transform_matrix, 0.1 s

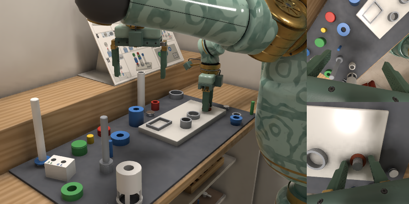R 403 -23 43, -3 3 -100, 45 -89 -4, 44. L 370 303 235, 0 -2 -100, -77 -64 2, 110. Base. Camera -264 810 483, 70 -61 -38, -66 -75 1
right matrix: 0.895 0.446 -0.032 0.403 0.447 -0.894 0.031 -0.023 -0.014 -0.042 -0.999 0.043; gripper: 0.044
left matrix: 0.638 -0.770 -0.005 0.370 -0.770 -0.638 -0.021 0.303 0.013 0.017 -1.000 0.235; gripper: 0.110
base: 0.000 0.000 0.000

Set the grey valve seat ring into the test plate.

right matrix: 0.895 0.446 -0.029 0.408 0.447 -0.894 0.035 -0.024 -0.010 -0.044 -0.999 0.060
